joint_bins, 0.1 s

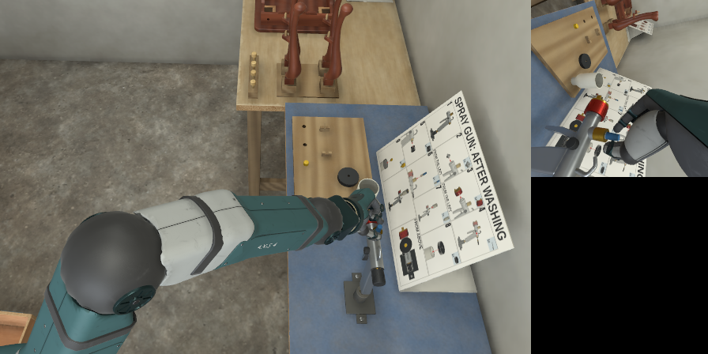R joints 47 25 108 -5 -53, 474 -472 1043, -8 -63 -77, 99 -13 1, 10, tips 16 30 125, 15 65 126, 7 45 66. Torso joints 650. Base. Camera 38 -293 1831, 55 7 -83, 16 -99 2

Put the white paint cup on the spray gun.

128 128 128 128 128 31 128 128 128 128 128 128 128 129 128 128 128 128 128
